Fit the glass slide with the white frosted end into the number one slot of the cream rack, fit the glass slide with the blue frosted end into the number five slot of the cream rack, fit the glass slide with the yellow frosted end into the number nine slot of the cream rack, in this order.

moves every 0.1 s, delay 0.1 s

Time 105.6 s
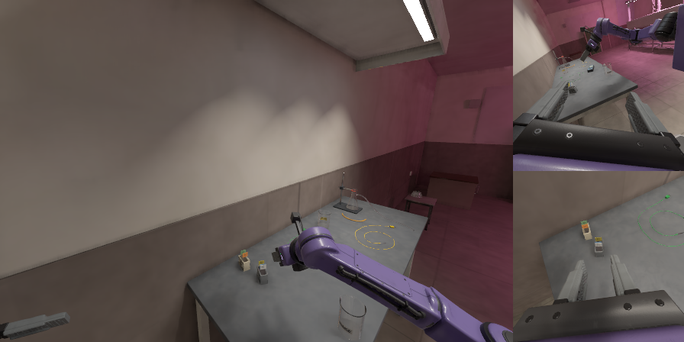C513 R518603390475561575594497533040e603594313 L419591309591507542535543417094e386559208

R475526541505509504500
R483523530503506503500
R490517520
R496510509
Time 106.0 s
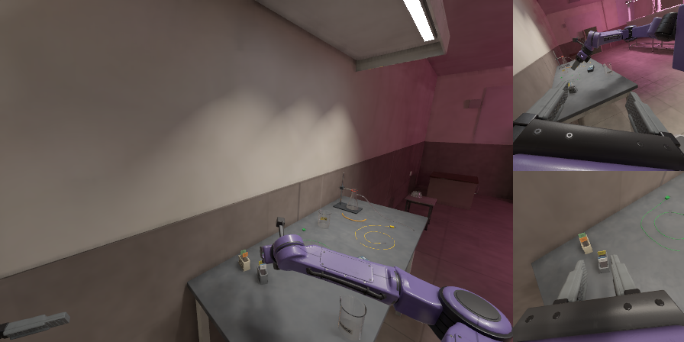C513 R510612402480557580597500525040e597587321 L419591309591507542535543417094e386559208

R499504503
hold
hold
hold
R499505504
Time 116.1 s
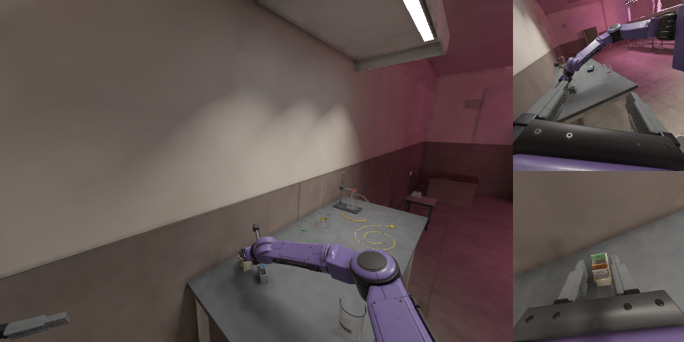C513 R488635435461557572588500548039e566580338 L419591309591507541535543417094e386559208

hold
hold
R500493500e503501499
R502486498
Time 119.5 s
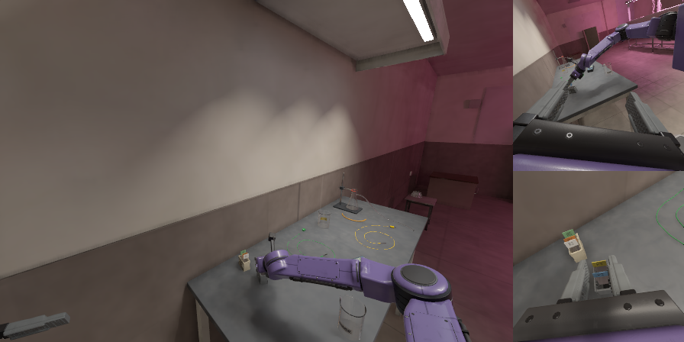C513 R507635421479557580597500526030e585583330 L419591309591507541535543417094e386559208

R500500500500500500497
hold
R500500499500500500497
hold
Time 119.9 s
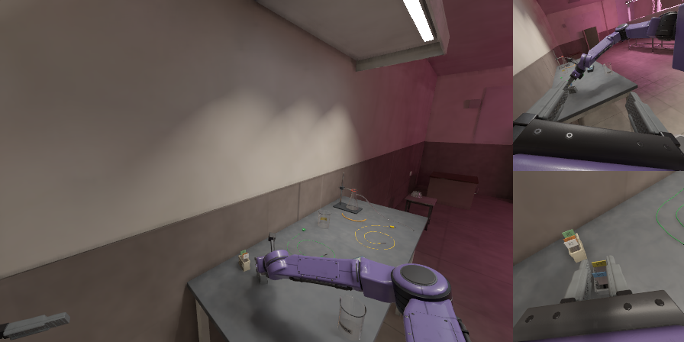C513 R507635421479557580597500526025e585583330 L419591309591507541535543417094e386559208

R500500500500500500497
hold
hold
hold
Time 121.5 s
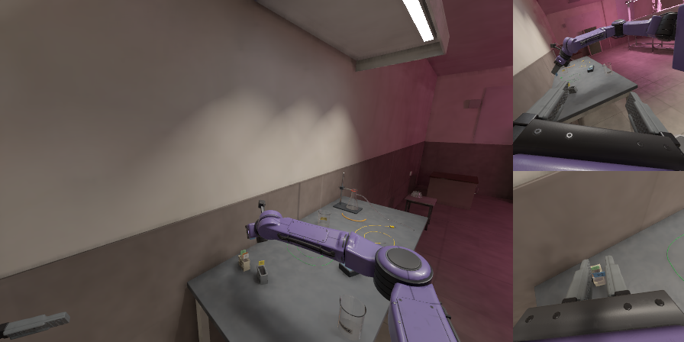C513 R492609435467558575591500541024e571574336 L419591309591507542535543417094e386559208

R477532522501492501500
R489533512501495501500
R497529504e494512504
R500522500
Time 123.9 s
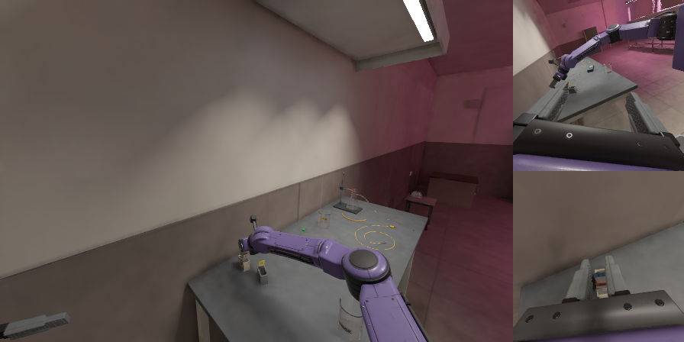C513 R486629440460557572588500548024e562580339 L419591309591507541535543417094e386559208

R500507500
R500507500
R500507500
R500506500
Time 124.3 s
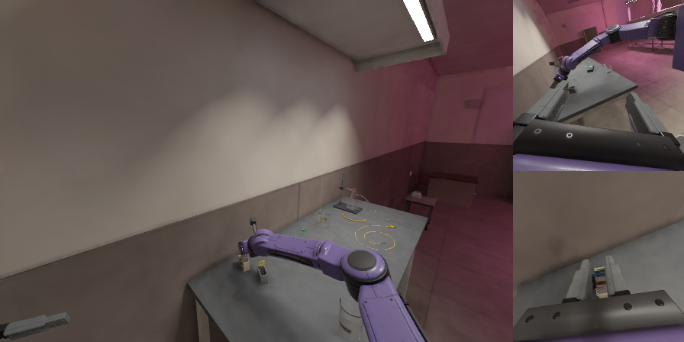C513 R486632440460557572588500548024e561580340 L419591309591507541535543417094e386559208

R500507500
R500507500
R500507500
R500505500
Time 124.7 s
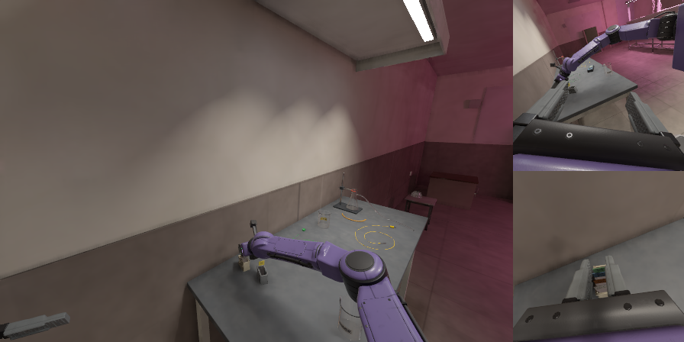C513 R486635440461557572588500548024e561581340 L419591309591507541535543417094e386559208

hold
hold
hold
R500501500500500500515
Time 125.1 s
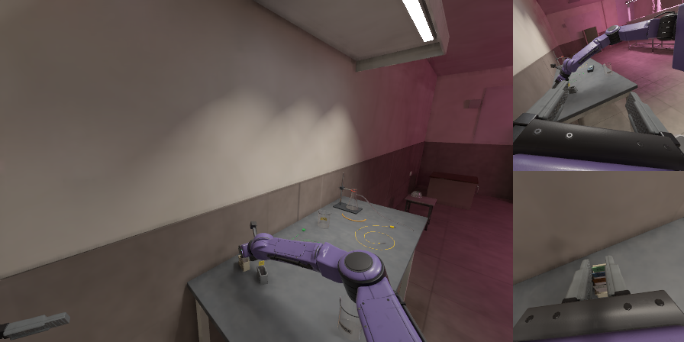C513 R486635441460556573588500548024e561581340 L419591309591507541535543417094e386559209

hold
hold
hold
hold
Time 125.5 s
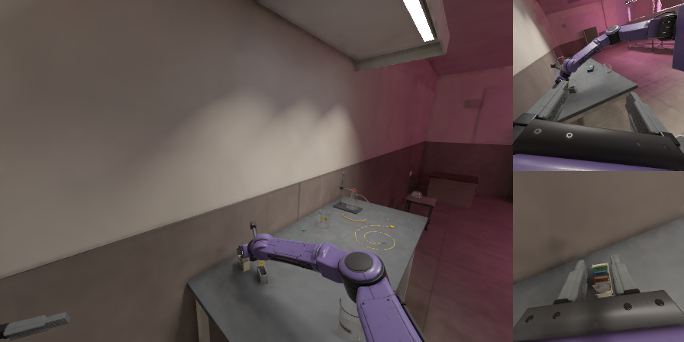C513 R486636440460556572588500548039e561581340 L419591309591507541535543417094e386559208

hold
hold
R500493500
R502486498500501500500
R511478489500504500500
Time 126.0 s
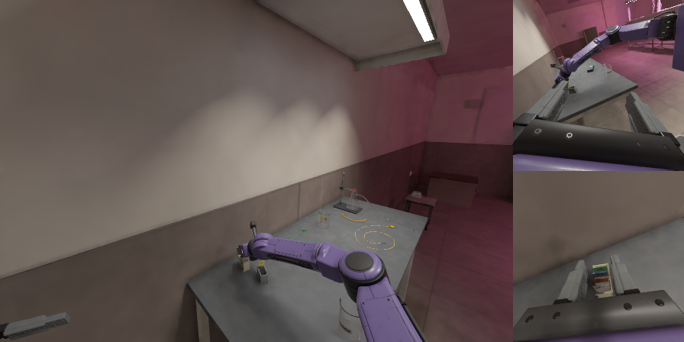C513 R486633440461556573588500548039e561581340 L419591309591507541535543417094e386559208

R521475478500508500500e533495490
R534479467500512500500e546499484
R541487461500514500500e549507481
R541499463500514500500
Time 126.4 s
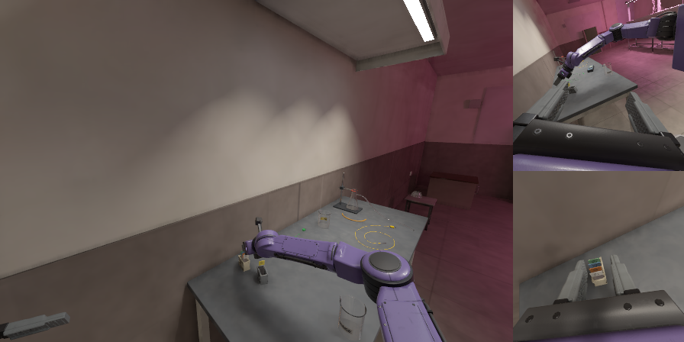C513 R498626428472556578594500534039e576580335 L419591309591507541535543417094e386559208

R535508471500512500500
R523515485
R512516496499504500500
R504512501
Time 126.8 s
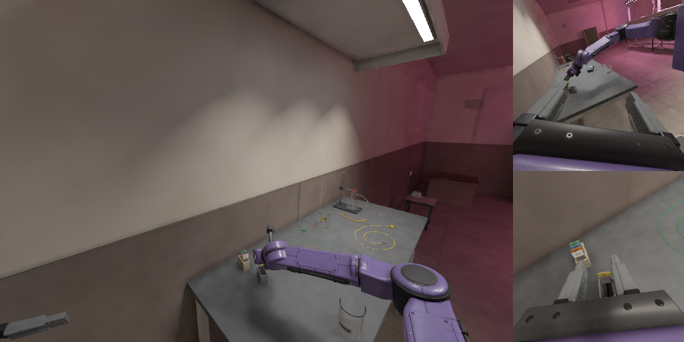C513 R506630423478556580596500526039e584583331 L419591309591507541535543417094e386559208

hold
hold
hold
hold
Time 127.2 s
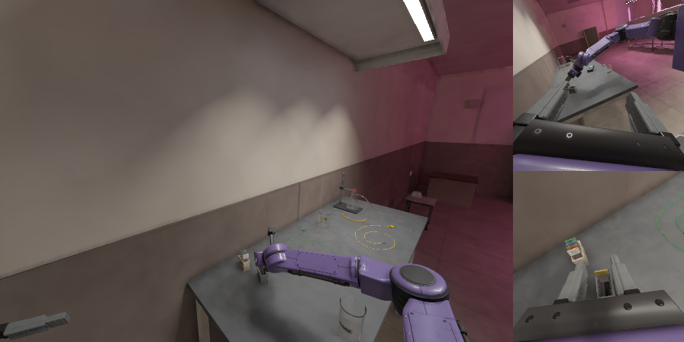C513 R506631423479557579597500526039e584583331 L419591309591507541535543417094e386559208

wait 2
R499503502
R499507505
R499510506
R499510506
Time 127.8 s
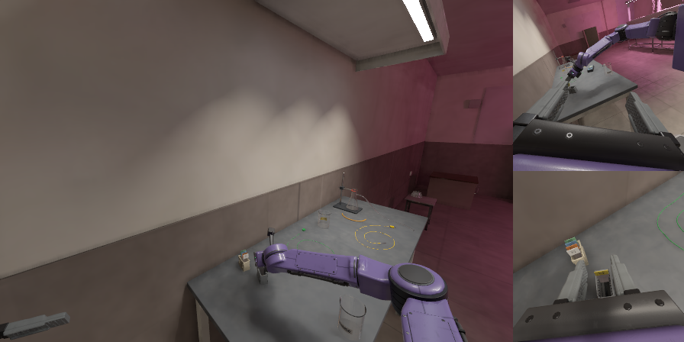C513 R506633425479557579597500526039e582583332 L419591309591507541535543417094e386559208

R499507503
hold
hold
hold
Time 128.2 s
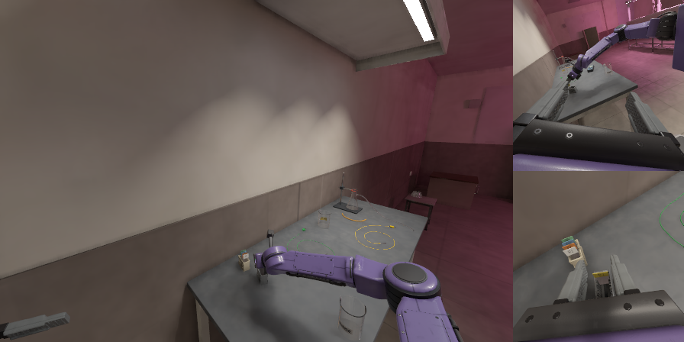C513 R505635426479557579597500526039e581583332 L419591309591507541535543417094e386559208

R500500500501501500497
hold
R500500500500500500497
hold
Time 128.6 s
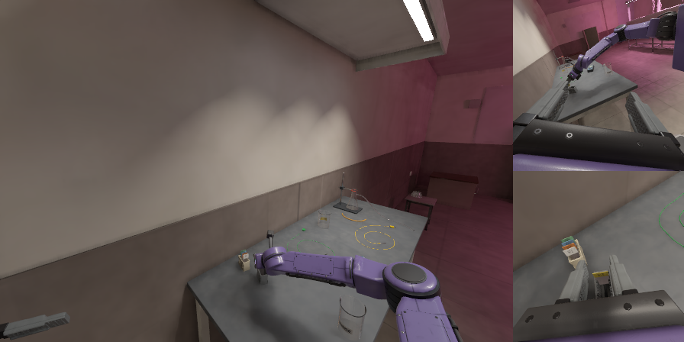C513 R505635426479556580597500525033e581583332 L419591309591507541535543417094e386559208

R500499500500500500497
hold
R500500500500500500497
hold
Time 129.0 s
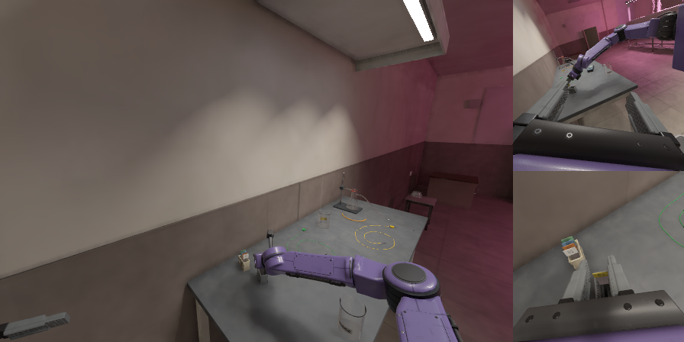C513 R505635426479556580597500525027e581583332 L419591309591507541535543417094e386559208

R500500500500500500497
hold
R500500500500500500497
hold
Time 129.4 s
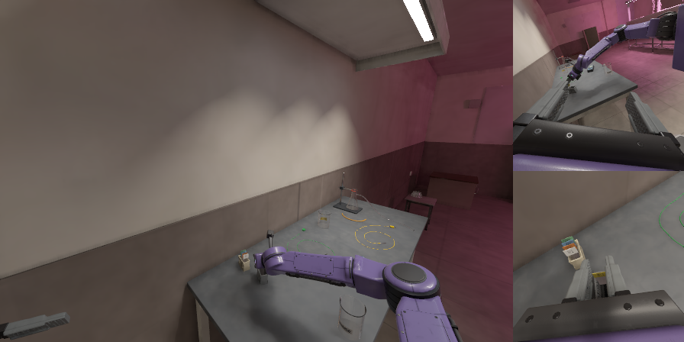C513 R505635426479556580597500525024e581583332 L419591309591507541535543417094e386559208

hold
hold
R500494499
R500486499
R500472500
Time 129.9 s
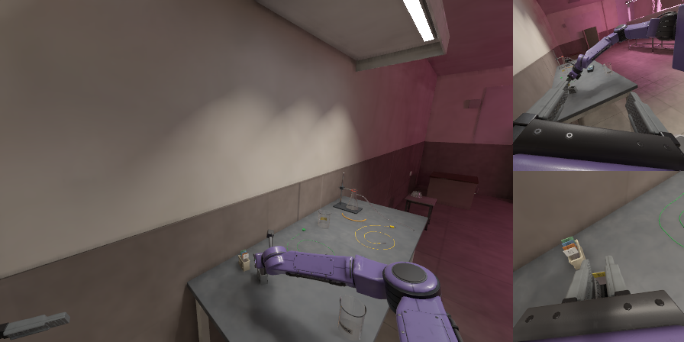C513 R505632425479557580597500525024e582583332 L419591309591507541535543417094e386559208

R500460500
R499451501
R497449502500499499500
R488455510500496499500
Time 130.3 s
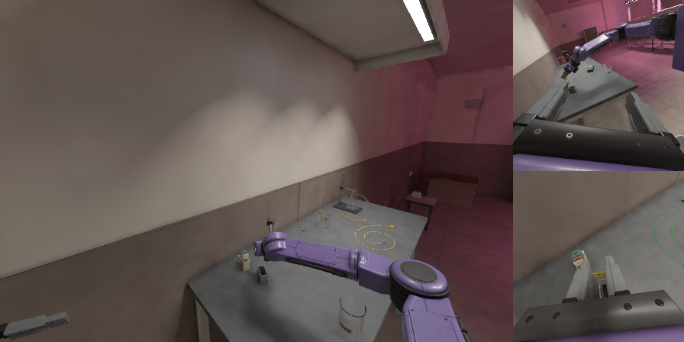C513 R505615426479557580597500526024e583580331 L419591309591507541535543417094e386559208

R477465520500493500500
R465481531500490500500e464489516
R457495538500488500500
R456512538500487500500
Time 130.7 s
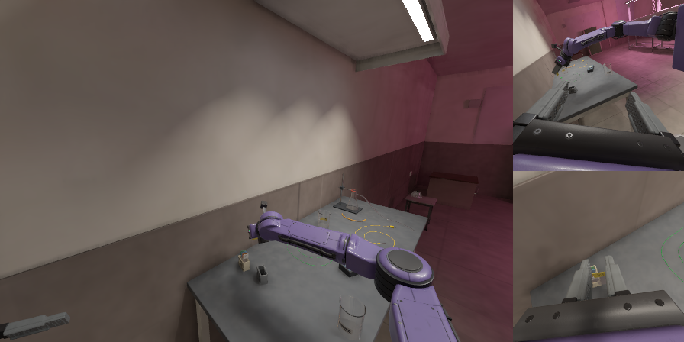C513 R494609436471557577593500536024e571575336 L419591309591507542535543417094e386559208

R461523533501488501500
R474530522501491501500
R486531512
R496527505501498500500
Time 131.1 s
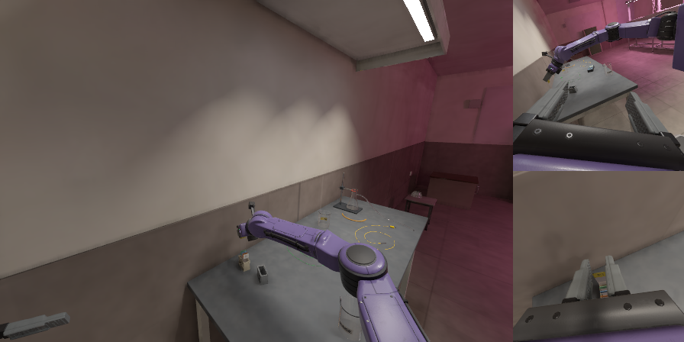C513 R483618444462557573588500547024e558577340 L419591309591507542535543417094e386559208

R499521501
R500513500
R500506499
hold
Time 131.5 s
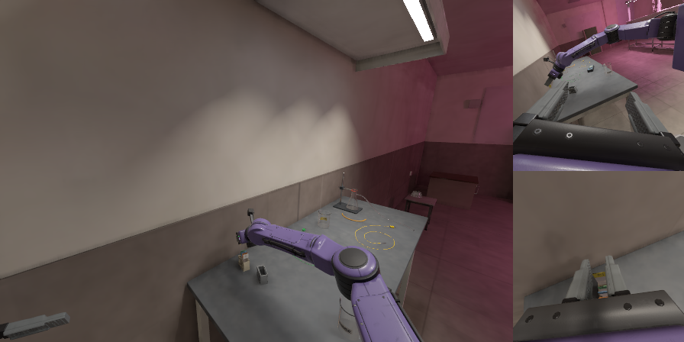C513 R483624445461556573588500547024e556579340 L419591309591507541535543417094e386559208

hold
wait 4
R500502500
R500503500
R500505500
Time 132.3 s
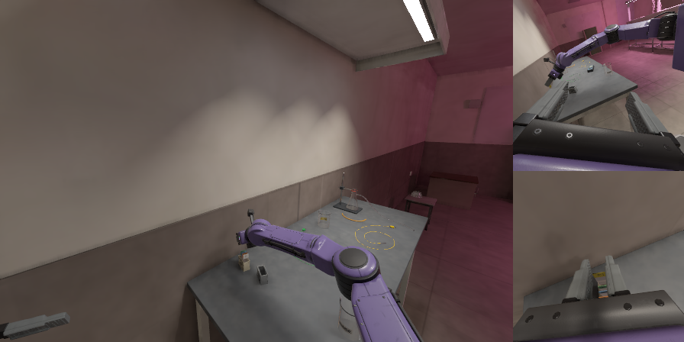C513 R483624445461556573588500547024e557579340 L419591309591507541535543417094e386559208

R500506500
R500507500
R500506500
R500506500
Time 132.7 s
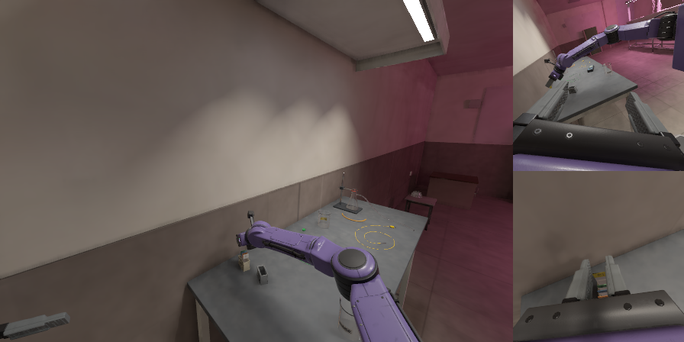C513 R483626445461557573588500547024e556580341 L419591309591507541535543417094e386559208

R500506500
R500507500
R500507500
R500507500
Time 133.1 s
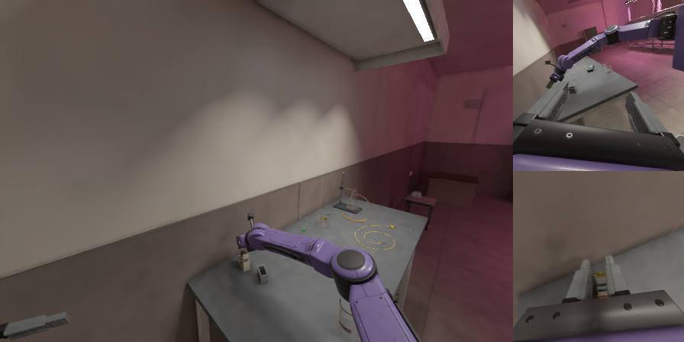C513 R483629445461556573588500547024e556581341 L419591309591507541535543417094e386559208

R500507500
R500507499e501505500
R500507499e501505500
R500506500e499505501
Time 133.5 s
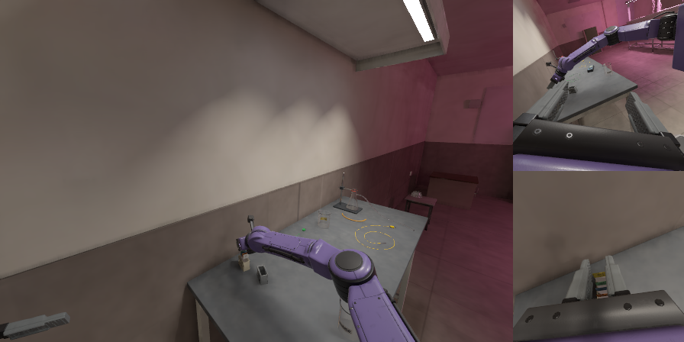C513 R483631445461557573588500547024e556582341 L419591309591507541535543417094e386559208

R500507500
R500507500
R500507500
R500506500
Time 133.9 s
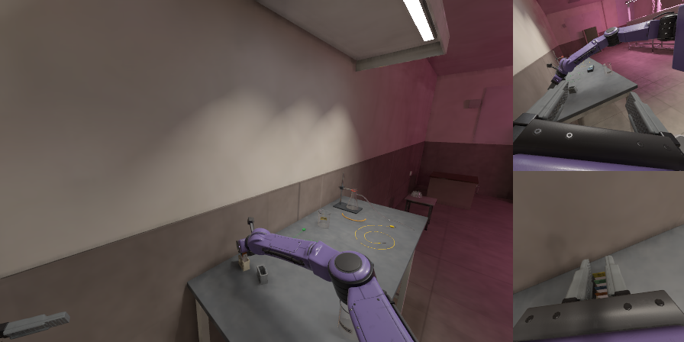C513 R483634445461557573588500547024e555583341 L419590309591507541535543417094e386559208

R500505500
hold
hold
R500501499500500500515
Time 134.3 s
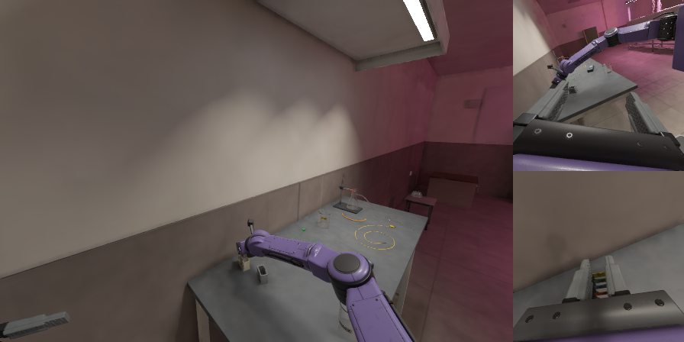C513 R483635445461556573588500547024e555583341 L419590309591507541535543417094e386559208

hold
hold
R500500500
R500498500
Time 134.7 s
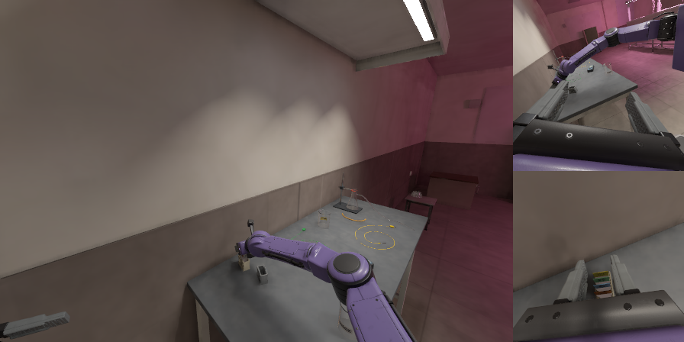C513 R483635445461556573588500547039e555583341 L419590309591507541535543417094e386559208

R500493500
R501485498500500500540
R506473490500500500540
R511464480500500500540
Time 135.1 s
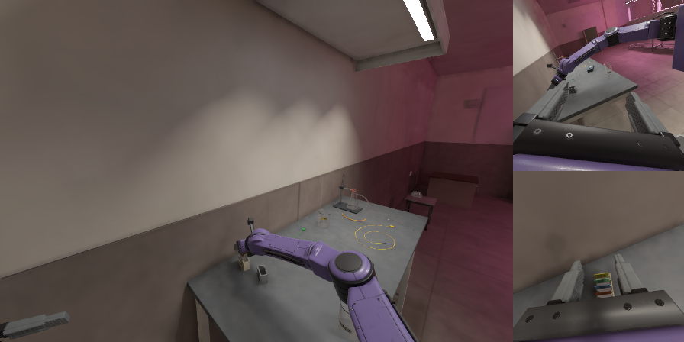C513 R484631444461556573588500547080e557581340 L419590309591507541535543417094e386559208

R517462469500500500514
R519467463e546495486
R517477468e538500487
R512486478
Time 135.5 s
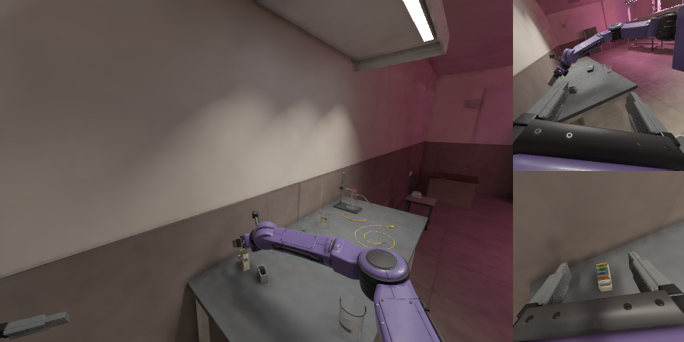C513 R490619433461556573588500547094e572578336 L419590309591507541535544417094e386559209

R506494488
hold
hold
hold
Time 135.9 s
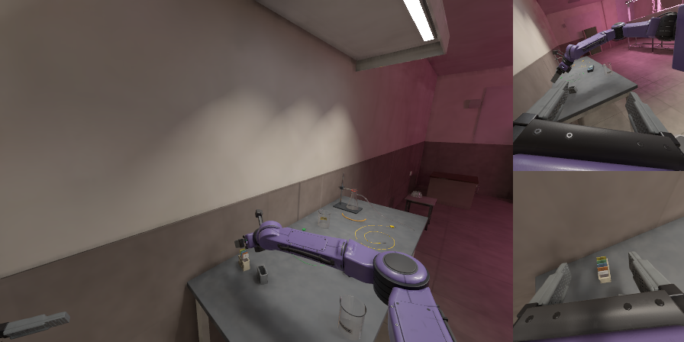C513 R491617429461556573588500547094e576578335 L419590309591507541535543417094e386559208

hold
hold
hold
hold
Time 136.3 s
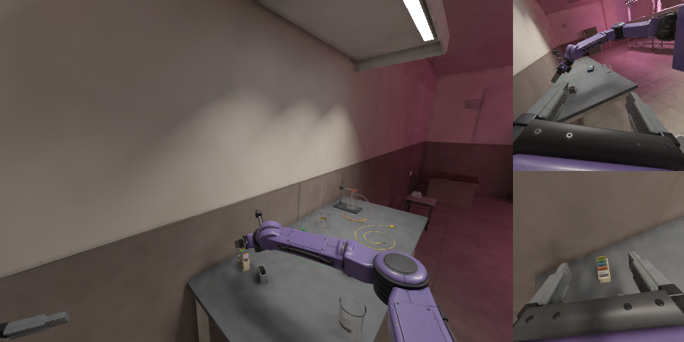C513 R491617429461556573588500547094e576578335 L419590309591507541535543417094e386559208

hold
hold
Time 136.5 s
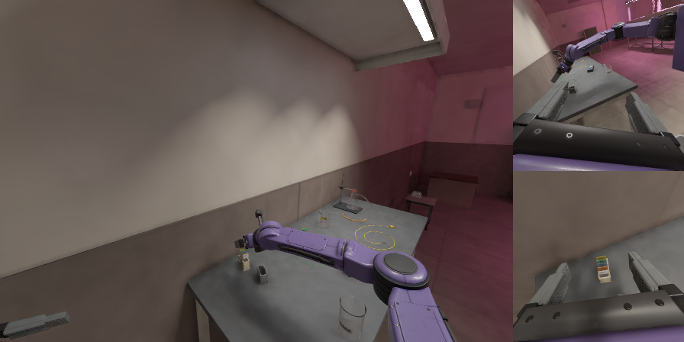C513 R491617429461556573588500547094e576578335 L419590309591507541535543417094e386559208

hold
hold
hold
R500499500
done
